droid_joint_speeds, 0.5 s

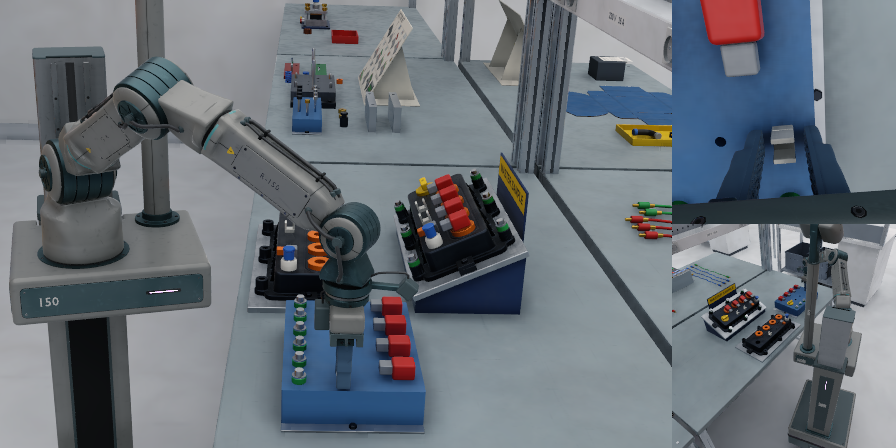R joints -16 54 31 74 -29 60 -24, 582 346 75, 0 -1 -100, 97 -26 0, 30. Torso joints 556. Base. Camera 1747 -28 780, -89 27 -36, 28 96 3

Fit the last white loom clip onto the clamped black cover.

[0.00, 0.00, 0.00, 0.00, 0.00, 0.00, 0.00, 0.94, 0.000, 0.000, 0.000, 0.000]
